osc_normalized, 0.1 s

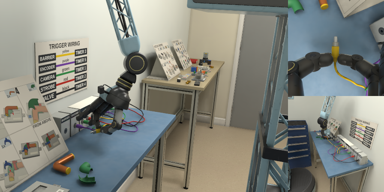R 507 -67 930, 33 33 -88, 86 -50 13, 7, tips 0 -17 158, 30 102 174, 0 13 161, -30 95 176. Camera 48 921 1350, 28 -93 -25, -95 -30 6

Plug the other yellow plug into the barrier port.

[0.024, -0.004, -0.004, -0.004, 0.012, -0.169, 1.00, 0.000, 0.000, 0.000, 0.000, 0.000, 0.000, 0.000, 0.000, 0.000, 0.000, 0.000, 0.000]
